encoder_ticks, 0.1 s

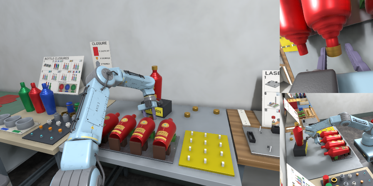R joints -20 56 -43 73 -22 104 136, 597 -69 58, -47 -29 -83, 4 94 -35, 44. Torso joints 375. Base. Camera -189 -294 500, 88 33 -34, 32 -94 -8
1816,2682,1558,2876,1795,3232,3598,44,375,0,0,2048

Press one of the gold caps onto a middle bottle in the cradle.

1817,2677,1556,2873,1788,3241,3592,47,375,0,0,2048
